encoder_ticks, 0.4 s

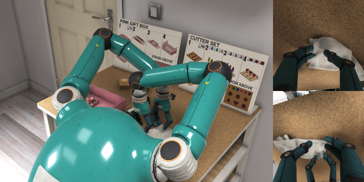R joints 146 31 -89 117 106 -75 36, 328 68 79, 11 -2 -99, 22 98 0, 32, tips 0 -25 145, 12 24 146, -12 24 147. L joints 145 51 -110 113 -68 61 -20, 439 47 33, -1 -2 -100, -18 -98 2, 26, tips 0 22 145, 12 -21 147, -12 -21 146. Torso joints 344. Base. Camera -496 -550 897, 67 53 -53, 62 -78 0
3710,2405,1038,3381,3255,1197,2457,32,0,-25,145,12,24,146,-12,24,147,3698,2624,792,3332,1272,2745,1824,26,0,22,145,12,-21,147,-12,-21,146,344,0,0,2048

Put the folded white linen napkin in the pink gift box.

3710,2405,1038,3381,3255,1197,2457,32,0,-25,145,12,24,146,-12,24,147,3701,2626,799,3319,1284,2759,1811,41,0,29,146,12,-28,147,-12,-28,147,344,0,0,2048
